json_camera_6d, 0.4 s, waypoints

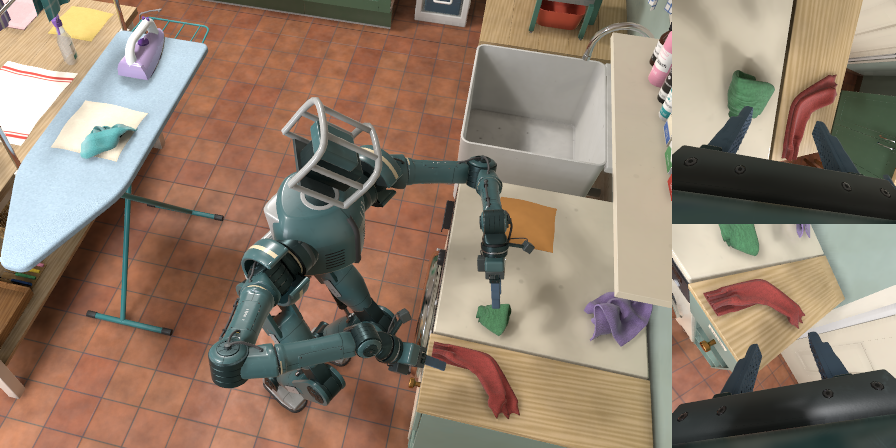R 226 335 1575, 77 36 53, 59 -7 -80, 60. L 422 191 1731, 11 95 31, -26 33 -91, 76. Base. Camera 2458, 0 -61 -79
{"right": {"position": [0.226, 0.335, 1.575], "rotation": [0.254, -0.929, 0.269, 0.590, -0.072, -0.804], "gripper": 0.060}, "left": {"position": [0.422, 0.191, 1.731], "rotation": [0.959, -0.018, -0.282, -0.261, 0.326, -0.909], "gripper": 0.076}, "base": [0.000, 0.000, 0.000]}

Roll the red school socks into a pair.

{"right": {"position": [0.220, 0.344, 1.547], "rotation": [-0.057, -0.825, 0.562, 0.639, -0.462, -0.615], "gripper": 0.060}, "left": {"position": [0.340, 0.238, 1.705], "rotation": [0.839, -0.207, -0.503, -0.303, 0.591, -0.747], "gripper": 0.076}, "base": [0.000, 0.000, 0.000]}
